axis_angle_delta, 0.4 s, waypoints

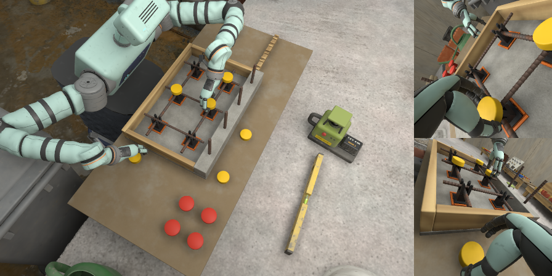R 390 -319 242, -19 19 -96, 71 71 0, 65, tips 13 1 104, 18 79 105, 3 78 105. L 541 -16 282, 14 6 -99, 0 100 6, 40, tips 13 -11 105, 18 -63 106, 3 -63 105. Base. Camera 844 -592 1217, -22 41 -88, 88 48 0

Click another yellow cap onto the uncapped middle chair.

right position: 0.1 0.0 0.0; gripper: 6.6; thumb: 0.0 0.0 0.1; index: 0.0 0.0 0.0; middle: 0.0 0.0 0.0
left position: 0.0 -0.1 -0.2; rotation: -1.00 0.06 0.01 1.9; gripper: 2.4; thumb: 0.1 -1.3 -0.2; index: 0.0 0.8 -0.1; middle: 0.0 0.3 -0.1
base: 0.0 0.0 0.0
